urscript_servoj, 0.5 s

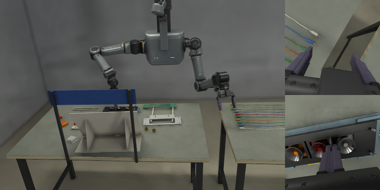R joints 85 81 -111 121 -68 -13 -52, 322 -404 58, 0 0 -100, 0 -100 0, 2. L joints 19 6 20 105 -4 -99 3, 553 435 150, 39 15 -91, 34 -94 0, 94. Torso joints 429. Base. Camera 2129 104 958, -90 -14 -40, -12 99 -7
servoj([1.4821, 1.4075, -1.9318, 2.1101, -1.1840, -0.2338, -0.9077]) # right
rq_move(249) # right
servoj([0.3261, 0.1033, 0.3562, 1.8251, -0.0738, -1.7331, 0.0472]) # left
rq_move(0) # left
set_torso([0.429])
set_base([0.000, 0.000, 0.0000])

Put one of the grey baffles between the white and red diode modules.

servoj([1.4704, 1.4024, -1.9362, 2.1017, -1.1690, -0.2396, -0.9141]) # right
rq_move(209) # right
